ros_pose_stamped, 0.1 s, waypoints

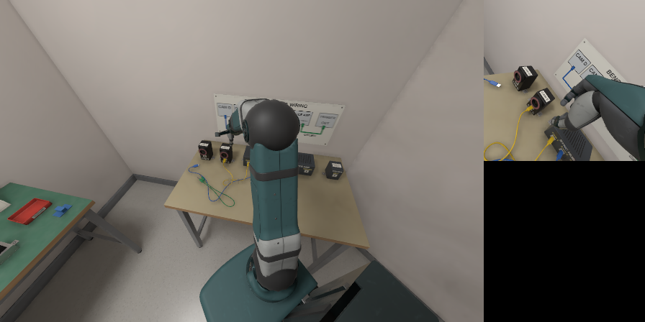R 623 -190 283, 13 0 -99, 91 -40 12, 16, tips 15 25 125, 16 68 125, 6 44 74. Base. Head -32 44. Camera 9 129 810, 60 -38 -70, -54 -84 0
pose: {position: {x: 0.6235, y: -0.1895, z: 0.2831}, orientation: {x: 0.834, y: 0.549, z: 0.054, w: 0.037}}
gripper: {position: 0.0160}
thumb: {thumb_x: 0.0149, thumb_y: 0.0251, thumb_z: 0.1250}
index: {index_x: 0.0156, index_y: 0.0684, index_z: 0.1254}
middle: {middle_x: 0.0061, middle_y: 0.0438, middle_z: 0.0743}
base: {forward: 0.0000, left: 0.0000, turn_left: 0.000}
head: {pan: -0.565, tilt: 0.776}

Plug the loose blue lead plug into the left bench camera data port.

pose: {position: {x: 0.7045, y: -0.1254, z: 0.2194}, orientation: {x: 0.801, y: 0.593, z: 0.070, w: 0.036}}
gripper: {position: 0.0158}
thumb: {thumb_x: 0.0150, thumb_y: 0.0246, thumb_z: 0.1249}
index: {index_x: 0.0154, index_y: 0.0690, index_z: 0.1253}
middle: {middle_x: 0.0063, middle_y: 0.0437, middle_z: 0.0741}
base: {forward: 0.0001, left: 0.0000, turn_left: 0.000}
head: {pan: -0.571, tilt: 0.772}
